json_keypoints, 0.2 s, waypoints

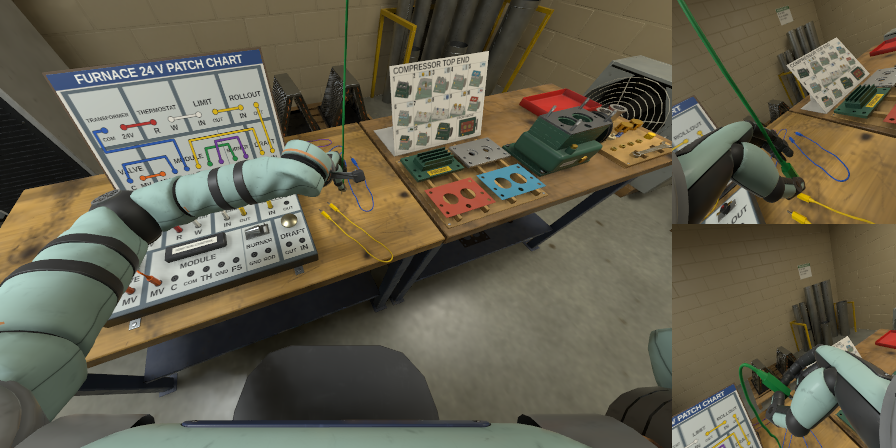R 504 -62 589, 45 76 -46, 86 -50 0, 3, tips 15 27 90, 16 47 92, 5 37 53. L 517 -16 195, 17 -35 -92, -98 -6 -16, 27, tips 13 -20 104, 20 -59 105, 5 -60 105. Base. Head 0 49. Camera 120 0 571, 58 0 -81, 0 -100 0
{"right": {"points": [450.7, -154.3, 644.5, 494.4, -56.7, 588.7, 514.1, -68.2, 588.8], "thumb": [15.1, 26.8, 90.3], "index": [15.7, 47.2, 91.6], "middle": [5.4, 37.4, 52.9]}, "left": {"points": [496.4, 25.8, 305.7, 494.2, -17.6, 191.4, 540.5, -14.8, 199.0], "thumb": [12.8, -19.8, 104.3], "index": [19.9, -59.1, 105.1], "middle": [5.3, -59.7, 104.8]}, "base": [0.0, 0.0, 0.000], "head": [0.000, 0.851]}

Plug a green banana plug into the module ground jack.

{"right": {"points": [450.8, -154.4, 644.4, 495.7, -57.6, 588.7, 513.0, -67.6, 588.7], "thumb": [15.9, 34.0, 87.3], "index": [16.6, 41.5, 88.6]}, "left": {"points": [496.3, 25.7, 305.9, 498.0, -17.5, 192.2, 536.8, -14.9, 198.6], "thumb": [12.8, -24.0, 104.4], "index": [19.9, -55.2, 105.0], "middle": [5.3, -56.5, 104.9]}, "base": [0.2, -0.1, 0.000], "head": [0.001, 0.849]}
